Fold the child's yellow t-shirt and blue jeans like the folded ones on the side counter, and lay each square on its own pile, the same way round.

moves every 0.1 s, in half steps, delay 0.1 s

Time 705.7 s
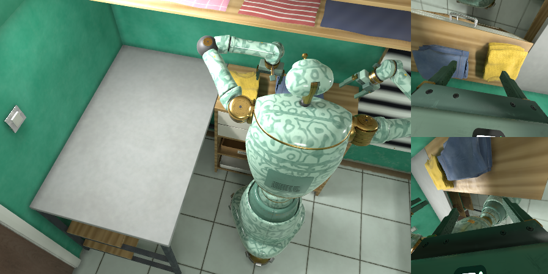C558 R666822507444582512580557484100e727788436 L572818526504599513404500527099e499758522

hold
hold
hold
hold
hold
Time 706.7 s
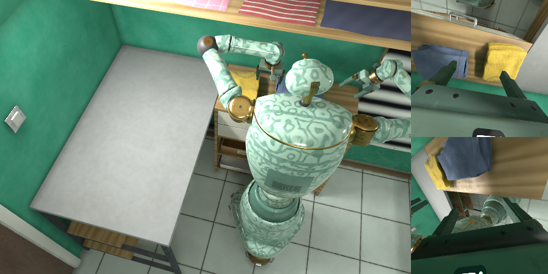C558 R666822507444582512580557484100e727788436 L573818526503599514404500527099e499758522

done
